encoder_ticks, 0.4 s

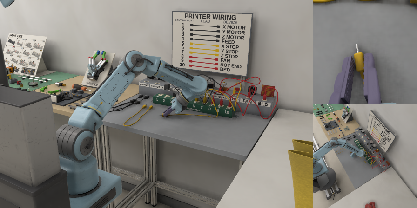R joints -1 54 -41 78 -1 137 -35, 569 -87 866, -34 66 -67, 89 45 -1, 16. Torso joints 400. Base. Camera -642 -770 1419, 80 49 -34, 52 -86 -1
2034,2667,1584,2934,2035,3610,1647,16,400,0,0,2048

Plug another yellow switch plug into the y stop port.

2035,2666,1583,2936,2034,3609,1646,0,400,0,0,2048
